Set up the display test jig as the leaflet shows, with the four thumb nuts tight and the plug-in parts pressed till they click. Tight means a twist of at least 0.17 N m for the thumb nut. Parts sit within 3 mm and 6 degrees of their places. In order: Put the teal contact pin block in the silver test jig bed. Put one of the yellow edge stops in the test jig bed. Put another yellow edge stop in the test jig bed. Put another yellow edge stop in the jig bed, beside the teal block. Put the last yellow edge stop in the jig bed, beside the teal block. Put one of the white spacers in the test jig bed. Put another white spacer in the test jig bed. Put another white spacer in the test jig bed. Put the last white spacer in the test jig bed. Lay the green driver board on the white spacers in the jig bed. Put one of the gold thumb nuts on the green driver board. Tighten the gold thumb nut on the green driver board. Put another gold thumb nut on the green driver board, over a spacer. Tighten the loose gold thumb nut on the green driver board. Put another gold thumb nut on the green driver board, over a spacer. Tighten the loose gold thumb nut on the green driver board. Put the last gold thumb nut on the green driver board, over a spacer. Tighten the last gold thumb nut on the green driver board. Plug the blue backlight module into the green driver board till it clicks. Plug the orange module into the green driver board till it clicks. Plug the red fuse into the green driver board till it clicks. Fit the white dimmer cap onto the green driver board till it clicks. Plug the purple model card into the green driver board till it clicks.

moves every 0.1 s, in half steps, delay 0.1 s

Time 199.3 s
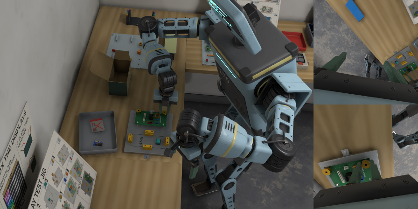C546 R521850581499600500599501488024e498780652 L534787458500600500446500584110e608754449

R500500500499606498500
R500500500500608500500
R500500500500608500500e503514503
R500500500500608500500
R500500500500608500500
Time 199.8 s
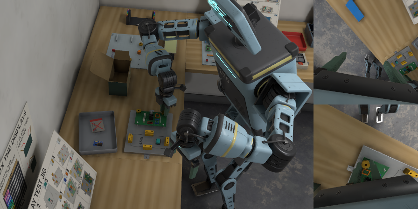C546 R521850581499600500539500408024e499785653 L534787458500600500446500584110e608754449

R500500500499608498500
R500500500498610501500
R500500500498610501500e504514502
R500500500500608500500
R500500500499608498500
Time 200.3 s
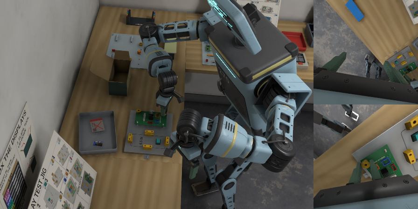C546 R521850581499600500443500418024e500790654 L534787458500600500446500584110e608754449

R500500500497608500500
R500500500498608501500
R500500500500608500500
R500500500500608500500e506516500
R500500500500608500500
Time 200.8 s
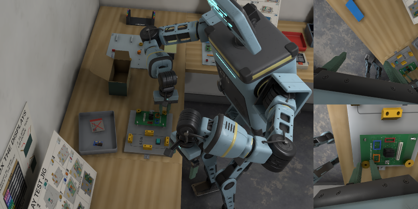C546 R521850581499600500400499504024e502796655 L534787458500600500446500584110e608754449

R502500499500608500500
R502500499500608500500
R502500499499608498500
R500498500500608500500e508518501
R502498499500608500500
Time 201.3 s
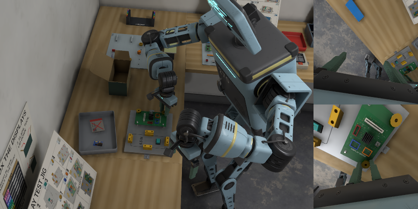C546 R521850581499600500450500586024e505802655 L534787458500600500446500584110e608753449

R502498499499608498500
R502498499499608498500
R502498499500608500500
R502498499498606501500e510522499
R502498499498592501500
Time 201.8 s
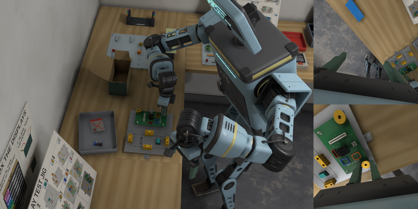C546 R521850581499600500545500589024e508809655 L534787458500600500446500584110e608753449

R502498499499566498510
R502498499499512498507
R502500499500458500500
R500502500501420502500
R498500501500400500500
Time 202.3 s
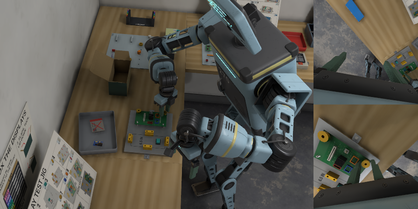C546 R521850580499600500558500581031e508809655 L534786458500600500446500584110e608754449

R498500501500392500500
R500500500500392500500
R500500500500392500500
R500500500500390500500e486468502
R500500500500390500500
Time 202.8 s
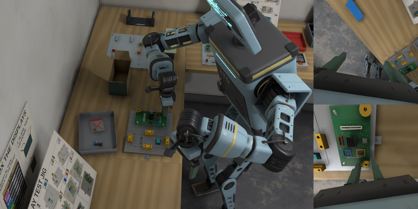C546 R521850580499600500464500593031e504802655 L534787458500600500446500584110e608754449

R500498500500392500500
R500500500500390500500
R500500500500390500500
R500500500500390500500
R500500500500392500500
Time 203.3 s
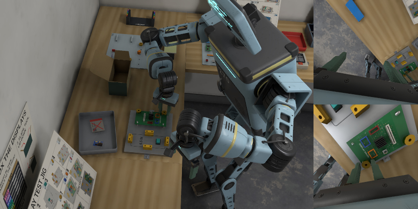C546 R521850580499600500402499518031e502796655 L534787458500600500446500584110e608754449

R500498500500392500500
R501500502500390500500e493474498
R500500500500390500500
R500500500500390500500
R500500500500392500500
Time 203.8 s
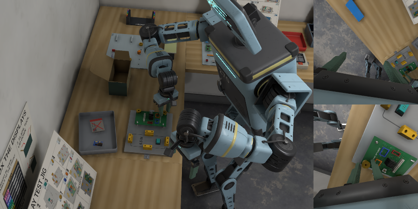C546 R521850580499600500433499426031e500790654 L534786458500600500446500584110e608753449

R500498500500392500500
R500500500500390500500
R500500500501390502500
R500500500501390502500e494476492
R500500500500390500500
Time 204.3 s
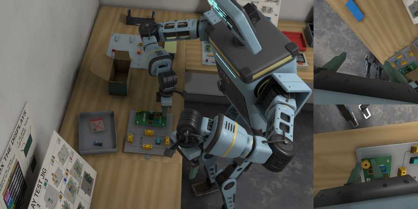C546 R521850580499600500527500404031e499785653 L534787458500600500446500584110e608753449

R500500500500392500500
R500500500500392500500
R500500500501390502500
R500498500501392502500
R500500500502408499500
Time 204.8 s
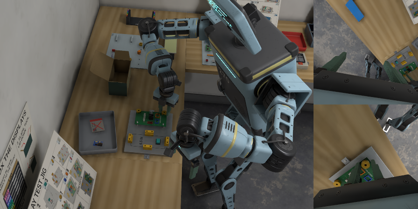C546 R521850580499600499596501472031e498781652 L534786458500600500446500584110e608753449

R500500500502430499500
R500500500500460500500
hold
hold
hold
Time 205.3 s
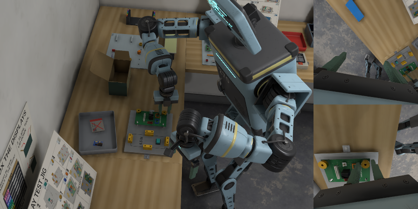C546 R521850580499600500599501515031e498779652 L534787458500600500446500584110e608754449

R498500501500528500469e500496500
R500500500500558500500
R500500500500582500500
R500500500500600500500
R500500500500608500500
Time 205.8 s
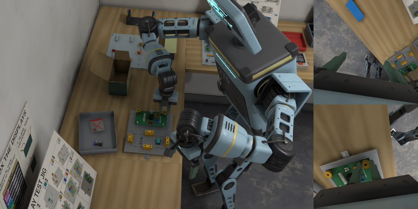C546 R521850581499600500595501469024e498781652 L534787458500600500446500584110e608753449

R500500500499610498500
R500500500499610498500e503514503
R500500500500610500500
R500500500498608501500
R500500500498608501500
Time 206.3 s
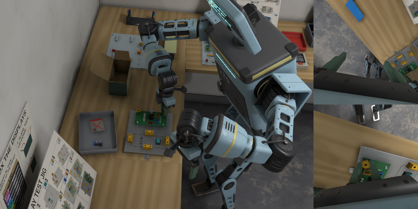C546 R521850581499600500524500403024e499786653 L534787458500600500446500584110e608754449

R500500500499610498500
R500500500499610498500
R500500500498610501500e505514503
R500500500498610501500
R500500500500610500500
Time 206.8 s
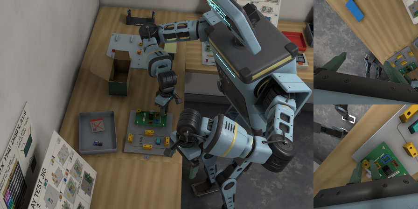C546 R521850581499600500430499428024e501791654 L534786458500600500446500584110e608753449

R500500500500608500500
R500500500500608500500
R500500500500610500500e504518502
R500500500499610498500
R500500500499610498500
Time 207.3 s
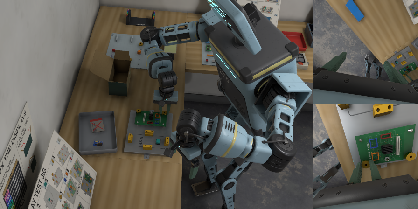C546 R521850581499600500402499521024e502797655 L534787458500600500446500584110e608754449

R500500500500610500500
R502500499500610500500
R502500499500610500500e508518501
R502500499500608500500
R502500499500608500500
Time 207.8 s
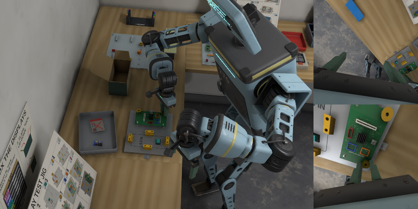C546 R521850581499600500467500594024e505803655 L534786458500600500446500584110e608753449

R502500499500610500500
R502500499499610498500
R502500499499606498500
R502500499498590501500
R502500499500566500510e506512498
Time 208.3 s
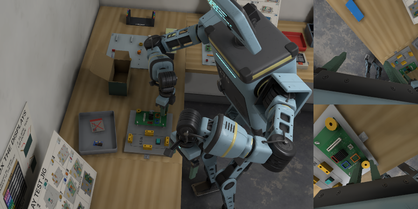C546 R521850581499600500560500580024e509810655 L534787458500600500446500584110e608753449

R502500499500514500507
R500500500500460500500
R498500501500420500500
R498500501500400500500
R500500500500392500500
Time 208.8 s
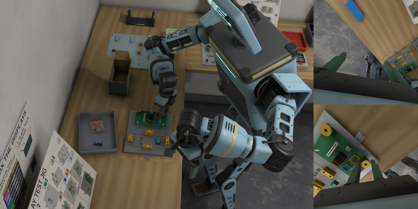C546 R521850581499600500542500591031e507807655 L534787458500600500446500584110e608753449

R502500499500390500500
R500500500500390500500
R500498500500390500500
R500498500500390500500e487470500
R500500500500392500500
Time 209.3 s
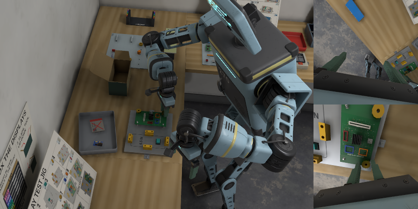C546 R521850580499600500445500583031e504800655 L534787458500600500446500584110e608754449

R500500500500392500500
R500500500500390500500
R500500500500390500500
R500500500500390500500
R500500500500392500500
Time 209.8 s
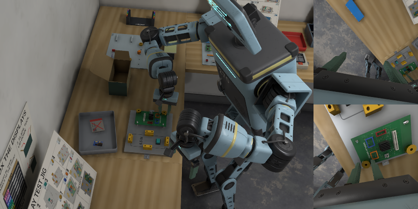C546 R521850580499600500400499498031e502795655 L534787458500600500446500584110e608753449

R500500500500392500500e490474498
R500500500500390500500
R498498501500390500500
R500498500500390500500
R500500500500390500500
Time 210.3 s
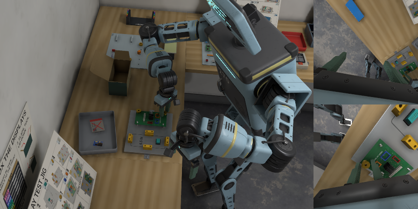C546 R521850581499600500449499414031e500789654 L534786458500600500446500584110e608754449

R500500500501392502500
R500500500501392502500e496476495
R500500500500390500500
R500500500500390500500
R501502502502390499500
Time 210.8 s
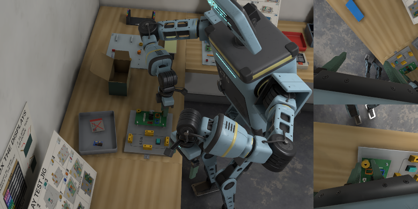C546 R521850581499600499546500411031e499784653 L534786458500600500446500584110e608753449

R500498500500390500500
R500500500501392502500
R500500500501394502500
R500500500500408500500e496480493
R500500500500430500500
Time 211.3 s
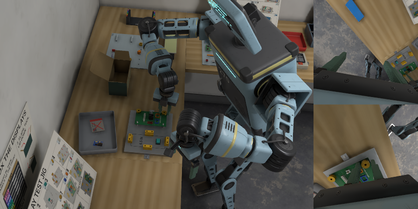C546 R521850581499600500600501490031e498779652 L534787458500600500446500584110e608753449

R500500500500460500500
hold
hold
hold
R500500500500528500470
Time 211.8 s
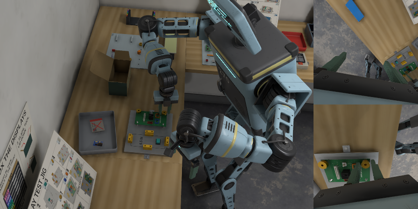C546 R521850581499600499599501515031e498778652 L534786458500600500446500584110e608754449

R500500500500556500500
R500500500500582500500
R500500500500600500500
R500500500499608498500
R500500500499610498500e503514503
